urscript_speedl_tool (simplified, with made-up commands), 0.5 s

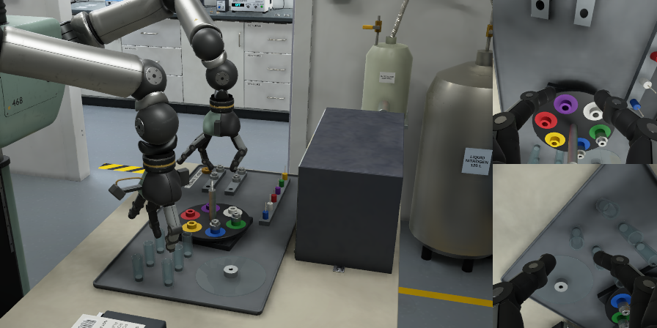R -160 549 950, 0 100 1, -55 -1 84, 40, tips 0 -30 145, 23 101 131, 0 28 147, -23 101 131. L -61 547 1307, -2 100 1, 98 2 -18, 40, tips 0 30 145, 23 -102 129, 0 -28 147, -23 -102 129. Base. Camera 670, 0 38 92, 100 0 0

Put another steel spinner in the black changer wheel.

right: speedl(in_tool([-0.001, 0.001, 0.000, 0.00, 0.00, 0.00]), a=5)
right: rq_move(174)
right: set_thumb([0.000, 0.000, 0.000])
right: set_index([0.000, 0.000, 0.000])
right: set_middle([0.000, 0.000, 0.000])
right: set_ring([0.000, 0.000, 0.000])
left: speedl(in_tool([0.200, 0.019, 0.097, -0.01, -0.01, -0.13]), a=5)
left: rq_move(173)
left: set_thumb([0.000, 0.000, 0.000])
left: set_index([0.000, 0.000, 0.000])
left: set_middle([0.000, 0.000, 0.000])
left: set_ring([0.000, 0.000, 0.000])
set_base([0.000, 0.000, 0.000])
